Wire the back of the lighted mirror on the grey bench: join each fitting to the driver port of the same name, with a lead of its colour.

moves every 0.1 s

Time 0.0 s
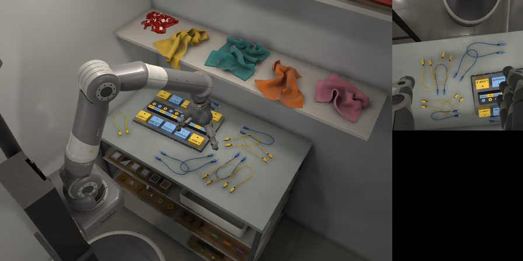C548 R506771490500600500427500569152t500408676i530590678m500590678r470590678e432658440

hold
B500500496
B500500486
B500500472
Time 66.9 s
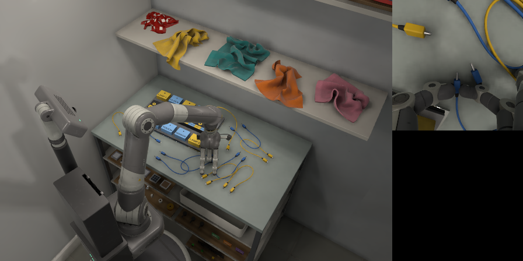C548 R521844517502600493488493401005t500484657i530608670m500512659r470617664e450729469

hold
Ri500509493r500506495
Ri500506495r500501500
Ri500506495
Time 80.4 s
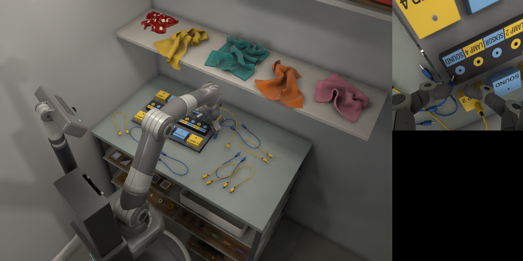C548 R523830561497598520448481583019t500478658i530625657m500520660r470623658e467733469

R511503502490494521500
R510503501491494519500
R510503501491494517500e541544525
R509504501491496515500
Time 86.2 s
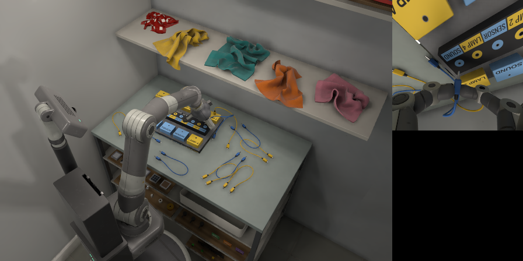C548 R520823560539588528457490590005t500484657i530625656m500512659r470625657e451726461

R481484502503504480500
R486490501503499480500
R492498501504495481500
R501510501504495484500
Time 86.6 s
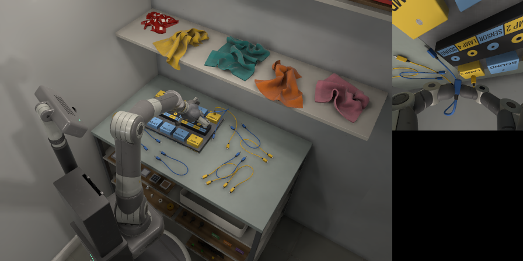C548 R515820561561572534453497588005t500484657i530626656m500512659r470625657e441723457

R509518502503497487500
R511517503502500492500
R510510503502502496500
R506504501501502498500
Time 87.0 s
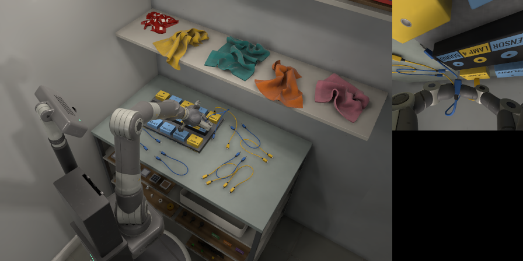C548 R520826562568564536454500589005t500484657i530625656m500512659r470625657e439725463

R502501501
hold
hold
R498503499497500499500i500502498r500502498
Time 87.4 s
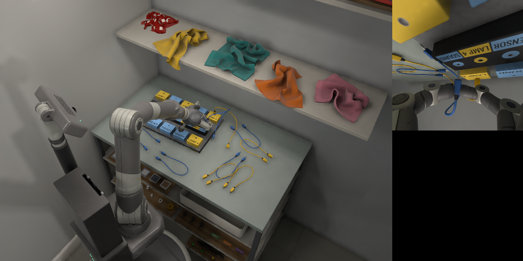C548 R520826562568564535454501589005t500484657i530626656m500512659r470625657e439726463

R496506498495500497500t500506497m500490495
R496508498496501498500
R499507499
R501504500500500500500i500499500
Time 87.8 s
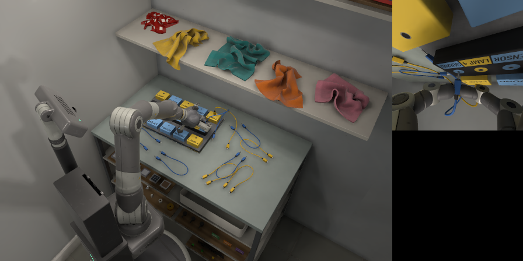C548 R519829561570564531455506589005t500484657i530627655m500512659r470627655e439727466

hold
R498502498
R497502498
R496502497
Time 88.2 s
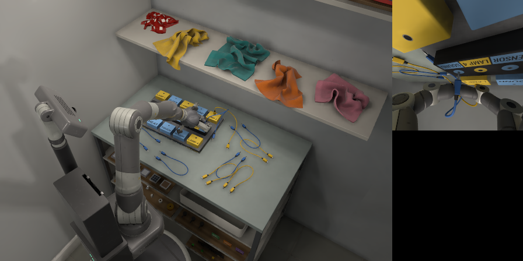C548 R518829561570564532454506589005t500484657i530626655m500512659r470627655e438726466

R496503497
R497504498
R498506499
R499508499
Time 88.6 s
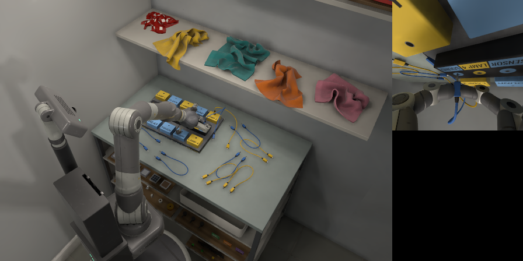C548 R517830560570564532454505589005t500484657i530626655m500512659r470627655e438726465

R500507500
Ri500498502
hold
Rt500505498i500498502m500494497
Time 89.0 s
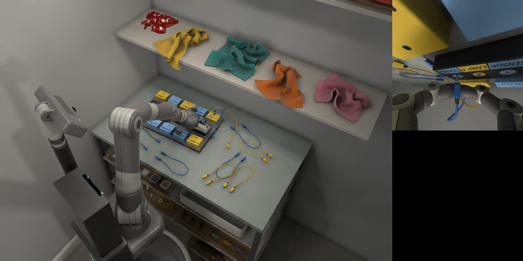C548 R517830561569565532455504589005t500484657i530626655m500512659r470627655e438726466

hold
hold
Rm500493497
hold
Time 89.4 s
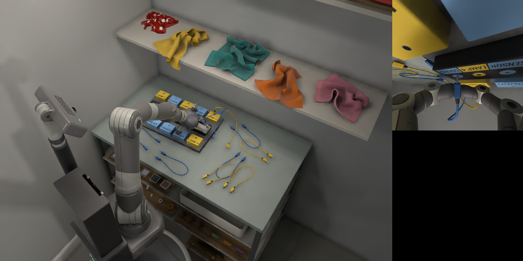C548 R517830561569565532455504589006t500484657i530626655m500513659r470627655e438726466

hold
hold
hold
hold
R500500499i500496504
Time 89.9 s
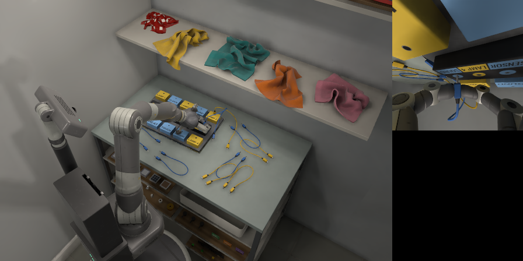C548 R517830561569565532455504589006t500484657i530626655m500513659r470627655e438726466

R500498499
R500496499
R500494499i500496504
R500496500
